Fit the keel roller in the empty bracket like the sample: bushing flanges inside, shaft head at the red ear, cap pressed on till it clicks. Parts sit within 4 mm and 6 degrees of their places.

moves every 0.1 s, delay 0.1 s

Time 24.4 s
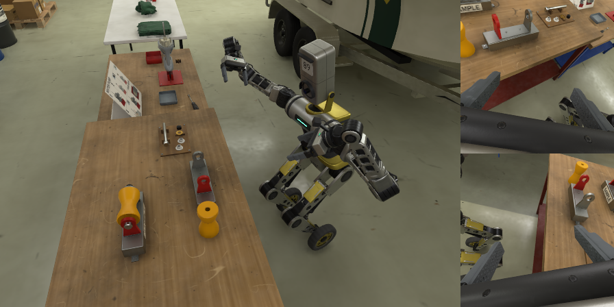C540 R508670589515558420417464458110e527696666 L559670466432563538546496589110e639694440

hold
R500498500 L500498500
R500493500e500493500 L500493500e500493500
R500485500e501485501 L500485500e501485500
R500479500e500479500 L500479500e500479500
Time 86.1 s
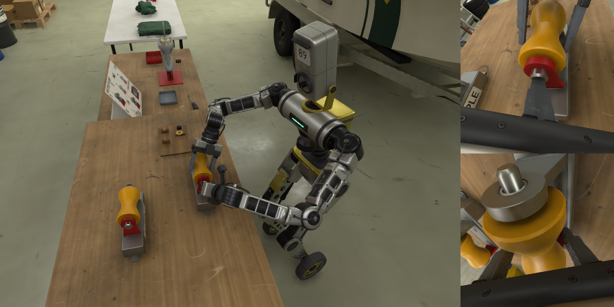C540 R470710475472582450588542520074e487694568 L475709453452554570584550520000e568707418

R506467527510495502500
R501466534512493503500
R490472541513493503500
R480480544514493503500
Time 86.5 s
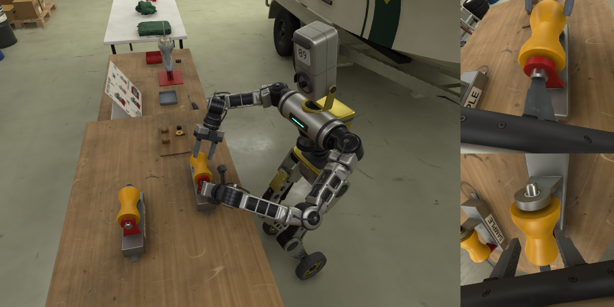C540 R472696488473588461585541534054e484683573 L475708453452553570584550520000e568707418

R475490547515492503500e501476528
R476498549515492503500e504477533
R477504550515492503500e506481533 Le499502503
R479510549515492503500e508488533
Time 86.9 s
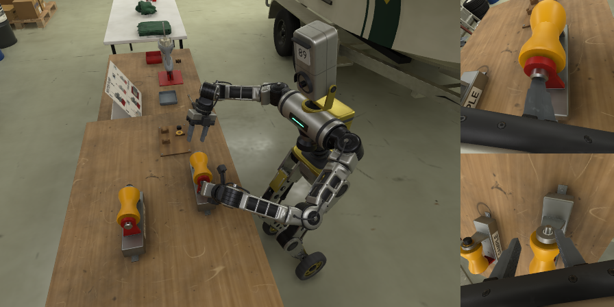C540 R463692505472593475579537549054e485676582 L475708453452553570584550520000e568707418

R480514550514493503500e509495529
R481515549514493503500
R481517549514493503500
R481518549514492503500
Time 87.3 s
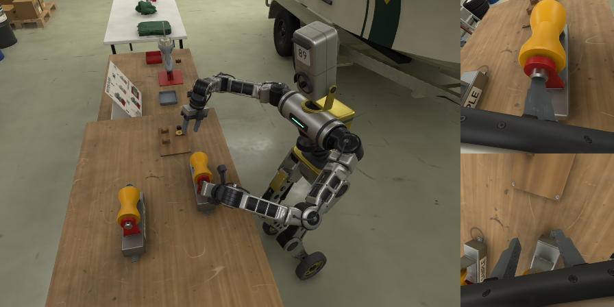C540 R454697527470595492571527565054e489673595 L475709453452553570584550520000e568708419

R482518549514492504500
R482518548514493504500
R482518548514493503500
R482520546514493503500
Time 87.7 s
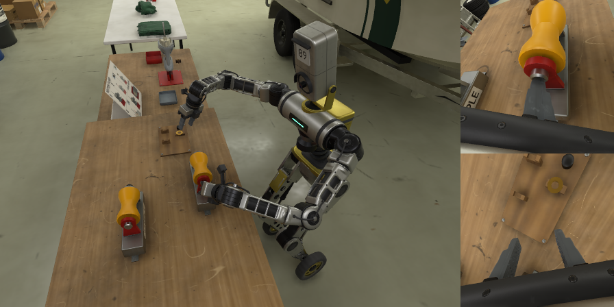C540 R447705548466594508562516577054e495674606 L475708453452553570584550520000e568708419

R483527539512493503500
R485531529510494503500
R490528517507497502500
R495521507504498501500
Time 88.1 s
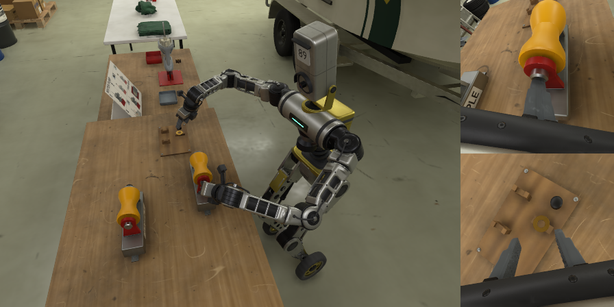C540 R440716565461590521553503585054e500676613 L475708453452553570584550520000e568708419

R498511502
hold
hold
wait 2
R499501501
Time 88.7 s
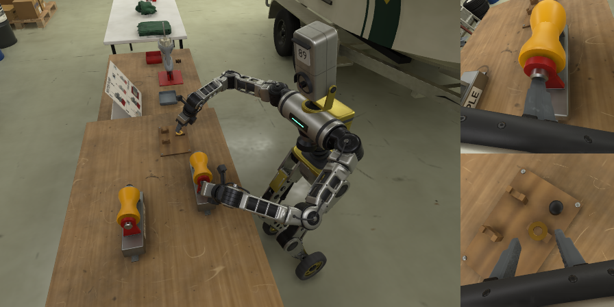C540 R438722566460588524551500586054e500678613 L475708453452553570584550520000e568708419

hold
hold
hold
R495509503
R491518506
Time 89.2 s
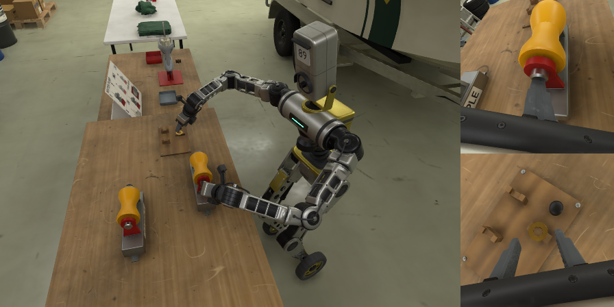C540 R438722567460588524551500586054e501678613 L475708453452553570584550520000e568708419

R491521506
R493517505
R495510503
hold
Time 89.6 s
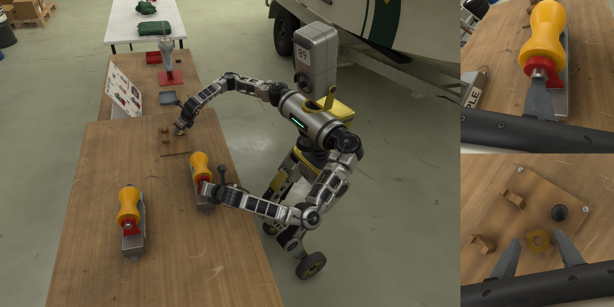C540 R434730569460588524551500586054e501680613 L475708453452553570584550520000e568708419

hold
R501499500500500500460
R500500501500500500460
R500500501500500500464
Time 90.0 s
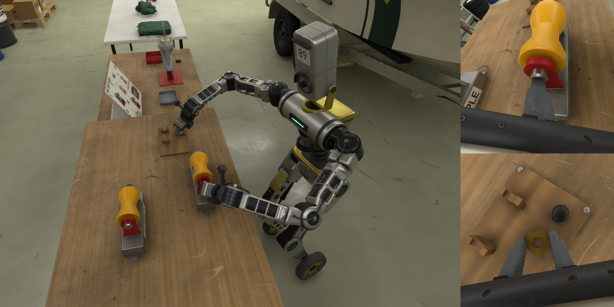C540 R434730569460588524551500586034e500680613 L475708453452553570584550520000e568708419

hold
R500500500
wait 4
R500485499494500499500
R501471496488499498500
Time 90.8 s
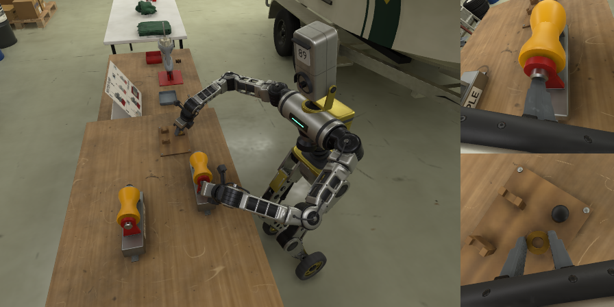C540 R434730569460588524551500586034e500680613 L475708453452553570584550520000e568708419

R505469490484499498500e508486511
R508476483482499497500e507489509
R510485477482498497500
R512492473481498497500
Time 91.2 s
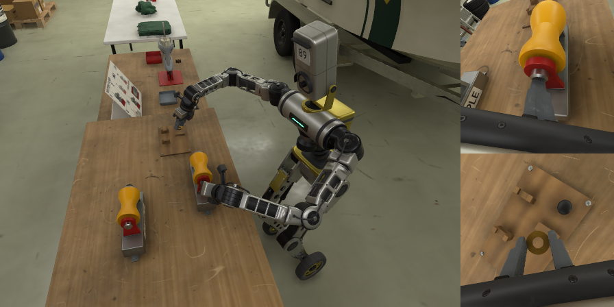C540 R436718565462593504551517584034e504675617 L475708453452553570584550520000e568708419

R514495471481498497500
R514495472481499497500
R514495471481499497500
R514494471481498497500
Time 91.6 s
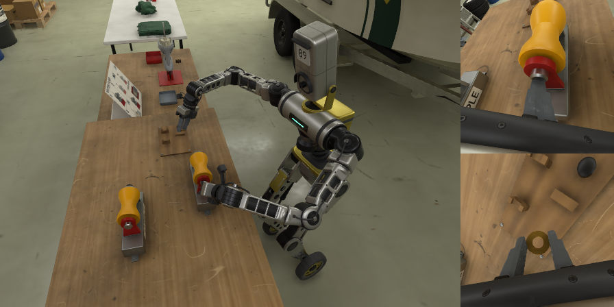C540 R442715552466591477550538578034e506675620 L475708453452553570584550520000e568708419

R514494471481498496500
R514494472481498497500
R514494472481498497500
R514493472481498497500
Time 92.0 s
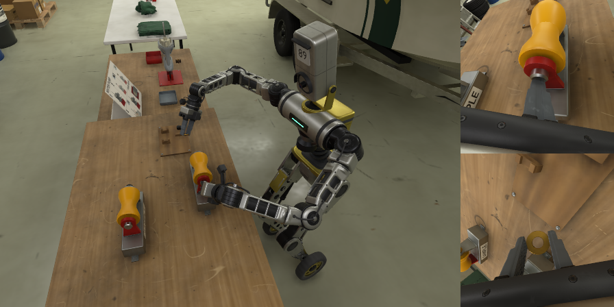C540 R448713539471582451550556566034e509675622 L475708453452553570584550520000e568708419

R514493472481498497500
R514493473481499497500
R514492473481499497500
R514492473481498497500
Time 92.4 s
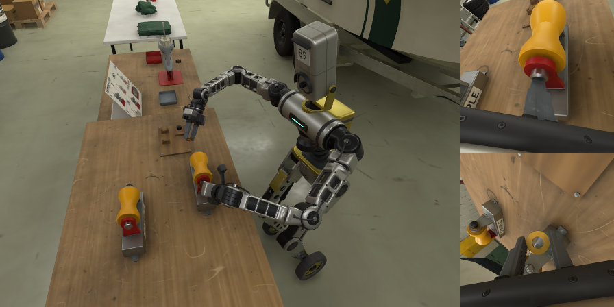C540 R453710527475567430552571549034e510676623 L475708453452553570584550520000e568708419

R514492473481498497500
R514492473481498497500
R514494470481498497500
R513498468482499497500
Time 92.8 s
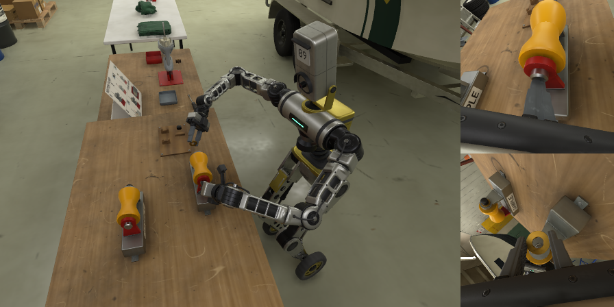C540 R459706515480545413554579529034e510678623 L475708453452553570584550520000e568708419

R510503472487499498500
R507507479493499499500
R503505489
R501502497499500500500
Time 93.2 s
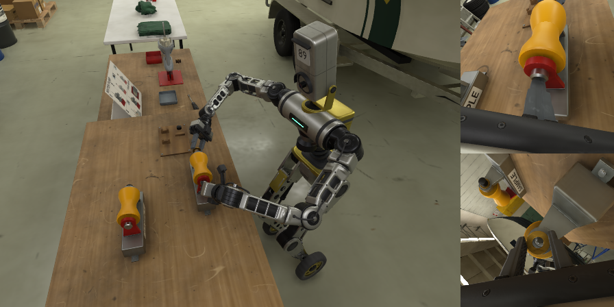C540 R464707503482528406556582514034e506684619 L475708453452553570584550520000e568708419

hold
hold
R500500500
R500500498
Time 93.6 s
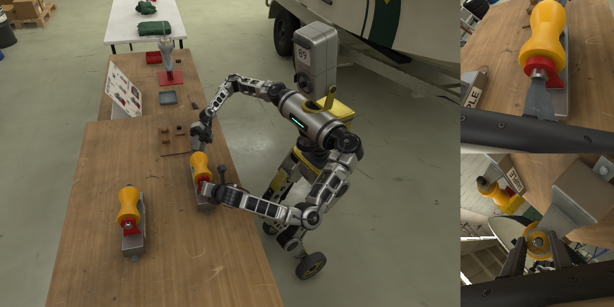C540 R464708502482527405556582513034e506685618 L475708453452553570584550520000e568708419

R501500497
R501500496
R501500496
R501500496
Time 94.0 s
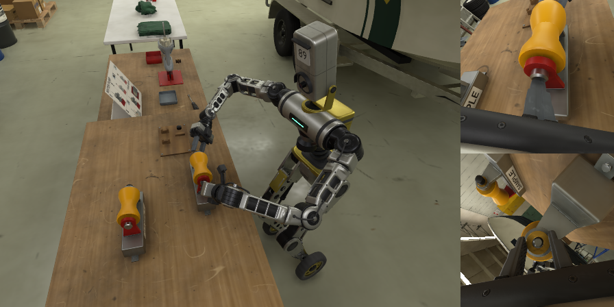C540 R464708500483527405556582513034e505685617 L475708453452553570584550520000e568708419

R501500496
R501500495
R501500496
R501500496
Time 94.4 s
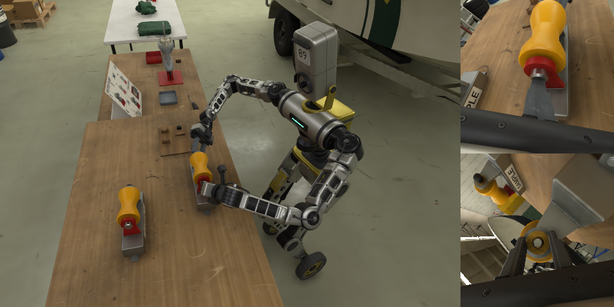C540 R465708498482527405556582513034e504685616 L475708453452553570584550520000e568708419

R501499496
R501499497
hold
R500500500500500500500 L500500500500500500500
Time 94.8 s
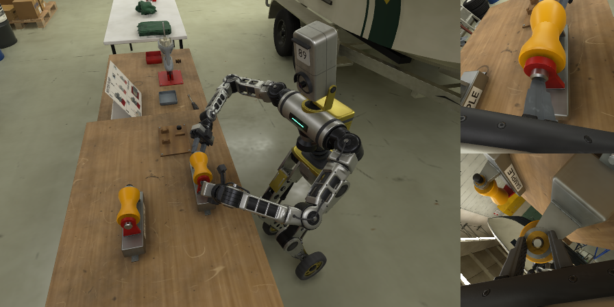C540 R465708498482527406556582513034e503685615 L475708453452554570584550520000e568708419

hold
hold
hold
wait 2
R500500500500500500514
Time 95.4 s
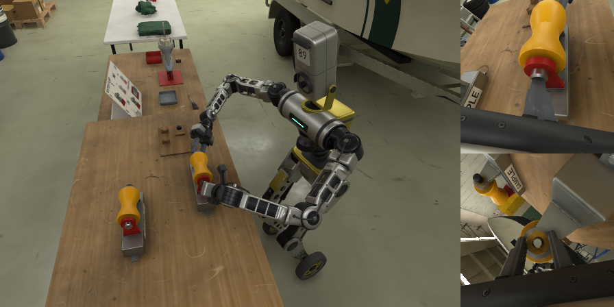C540 R465708498482527406556582513034e503684615 L475708453452554570584550520000e568708419

hold
hold
R501500500
hold
